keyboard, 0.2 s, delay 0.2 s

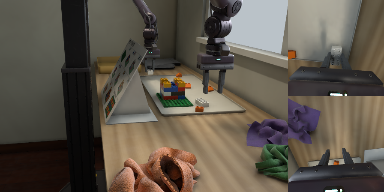R 235 257 924, 0 100 0, -99 0 -14, 40. L 35 335 1628, 1 100 0, -98 1 -18, 30. Base. Camera 394, 0 29 96, 100 -1 0

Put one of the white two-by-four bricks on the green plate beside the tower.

L> d14 r8 s43 x30
